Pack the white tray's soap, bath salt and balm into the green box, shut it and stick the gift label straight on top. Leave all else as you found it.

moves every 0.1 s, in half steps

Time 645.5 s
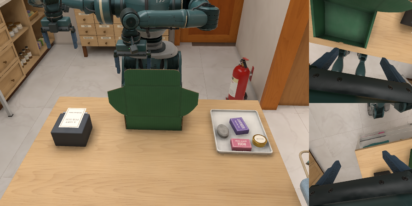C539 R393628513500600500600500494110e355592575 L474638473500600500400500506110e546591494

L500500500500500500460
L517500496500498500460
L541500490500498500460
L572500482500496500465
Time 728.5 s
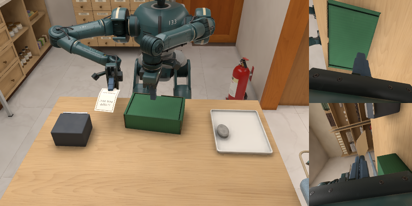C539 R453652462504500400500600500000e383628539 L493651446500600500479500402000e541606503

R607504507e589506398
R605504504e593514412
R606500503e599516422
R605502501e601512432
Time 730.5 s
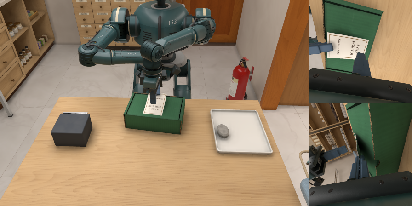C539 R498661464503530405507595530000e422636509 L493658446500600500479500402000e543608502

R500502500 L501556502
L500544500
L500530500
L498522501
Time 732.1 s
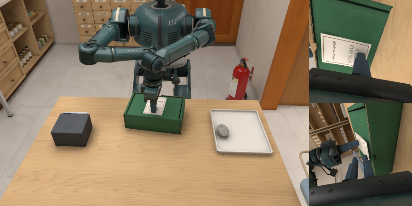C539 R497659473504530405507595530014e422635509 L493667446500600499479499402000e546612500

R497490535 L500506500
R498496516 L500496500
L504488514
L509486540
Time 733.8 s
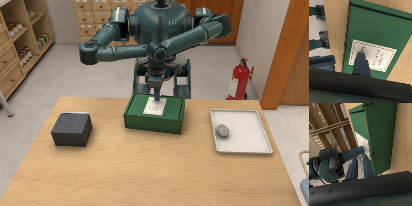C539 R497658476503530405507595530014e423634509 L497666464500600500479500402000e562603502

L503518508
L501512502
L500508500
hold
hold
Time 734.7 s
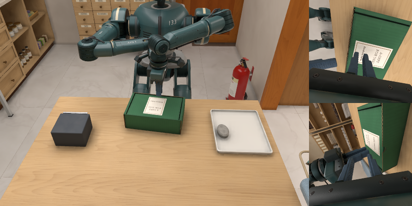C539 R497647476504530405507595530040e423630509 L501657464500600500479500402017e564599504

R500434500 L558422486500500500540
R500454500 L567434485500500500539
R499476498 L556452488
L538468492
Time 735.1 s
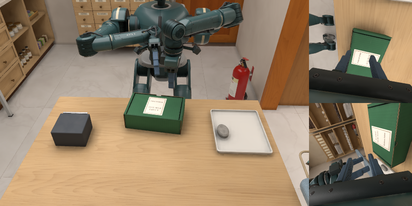C539 R497638476504530405507595530040e423625509 L513644461500600500479500402053e572594507

R500500500 L518484495
hold
L500500500
hold
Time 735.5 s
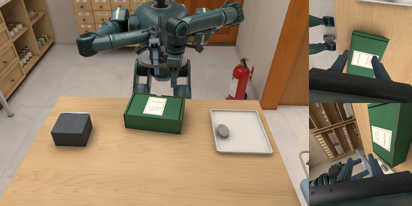C539 R497638476503530405507595530040e423625509 L515643461500600500479500402060e574594508

hold
hold
hold
hold
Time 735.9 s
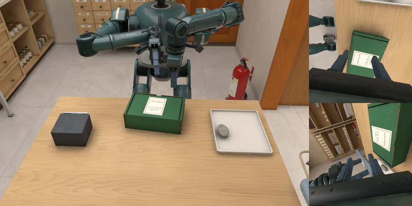C539 R497638476504530405507595530040e423625509 L515643461500600500479500402060e574594508

hold
hold
hold
hold
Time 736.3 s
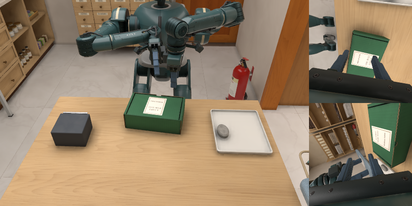C539 R497638476504530405507595530040e423625509 L515643461500600500479500402060e574594508

done
